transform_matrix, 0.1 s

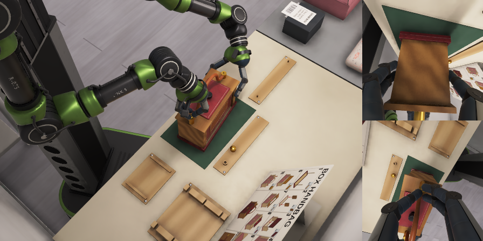R 388 -18 984, -2 -1 -100, -100 -6 2, 0, tips 0 -9 145, 12 7 145, -12 6 146. L 453 179 872, -26 -77 -59, 95 -32 0, 95, tips 0 56 146, 12 -55 147, -12 -55 147. Base. Camera 551 -637 2039, -15 48 -86, 97 24 -4
right matrix: 0.064 -0.998 -0.022 0.388 -0.998 -0.064 -0.011 -0.018 0.009 0.023 -1.000 0.984; gripper: 0.000; thumb: 0.000 -0.009 0.145; index: 0.012 0.007 0.145; middle: -0.012 0.006 0.146
left matrix: 0.193 0.946 -0.261 0.453 0.555 -0.324 -0.766 0.179 -0.809 0.003 -0.588 0.872; gripper: 0.095; thumb: 0.000 0.056 0.146; index: 0.012 -0.055 0.147; middle: -0.012 -0.055 0.147
base: 0.000 0.000 0.000

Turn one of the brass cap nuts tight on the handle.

right matrix: 0.402 -0.916 -0.003 0.391 -0.916 -0.402 0.001 -0.017 -0.003 0.002 -1.000 0.980; middle: -0.012 0.007 0.146
left matrix: 0.193 0.946 -0.261 0.454 0.555 -0.325 -0.766 0.179 -0.809 0.003 -0.588 0.872; gripper: 0.080; thumb: 0.000 0.046 0.147; index: 0.012 -0.047 0.148; middle: -0.012 -0.046 0.148
